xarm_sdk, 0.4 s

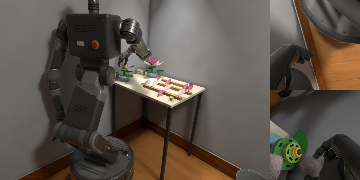R 497 63 901, 24 32 -92, -79 61 0, 24, tips 16 20 125, 16 73 125, 6 45 63, -10 43 56, -22 42 51. L -154 289 415, -67 10 -73, -74 -3 67, 96, tips 15 12 123, 21 -106 124, 4 -106 125, -13 -107 122, -28 -104 102. Base. Camera -910 -615 1256, 87 33 -36, 37 -93 3
right.set_servo_cartesian([496.6, 62.6, 900.7, -179.9, 23.6, -127.3])
right.set_gripper_position(211)
right.move_thumb(16.0, 20.2, 124.6)
right.move_index(15.7, 72.9, 125.4)
right.move_middle(6.5, 45.3, 62.7)
right.move_ring(-10.1, 43.4, 55.8)
right.move_little(-21.9, 41.6, 50.6)
left.set_servo_cartesian([-153.8, 289.0, 415.2, 137.5, 5.3, -92.5])
left.set_gripper_position(850)
left.move_thumb(15.1, 12.0, 123.1)
left.move_index(21.1, -105.7, 124.2)
left.move_middle(4.0, -106.2, 125.3)
left.move_ring(-12.5, -106.9, 121.5)
left.move_little(-28.1, -104.4, 102.2)
base.move(0.0, 0.0, 0.0)

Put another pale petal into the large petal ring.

right.set_servo_cartesian([496.7, 62.4, 900.7, -179.9, 23.6, -127.3])
right.set_gripper_position(239)
right.move_thumb(16.1, 17.5, 124.8)
right.move_index(15.4, 74.8, 125.5)
right.move_middle(6.5, 44.6, 63.2)
right.move_ring(-10.2, 43.6, 55.6)
right.move_little(-21.5, 41.6, 50.5)
left.set_servo_cartesian([-153.7, 289.2, 415.1, 137.6, 5.4, -92.5])
base.move(0.1, 0.1, 0.0)
